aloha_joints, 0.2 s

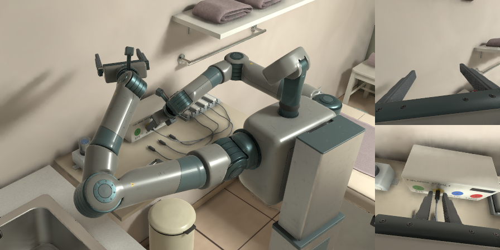R joints 93 -2 -95 103 -128 90 99, 606 171 970, 64 10 -77, 16 -99 0, 28. L joints 15 97 27 135 73 -42 -130, 530 349 1378, 93 -35 -9, -34 -94 3, 128. Torso joints 669. Camera -661 974 2020, 65 -51 -57, -60 -80 3
[0.257, 1.698, 0.466, 2.352, 1.279, -0.736, -2.273, 1.00, 1.624, -0.042, -1.662, 1.802, -2.238, 1.563, 1.725, 0.22, 0.669]

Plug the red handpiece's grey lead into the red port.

[0.258, 1.698, 0.466, 2.352, 1.279, -0.736, -2.273, 1.00, 1.655, -0.030, -1.628, 1.876, -2.198, 1.620, 1.759, 0.22, 0.669]
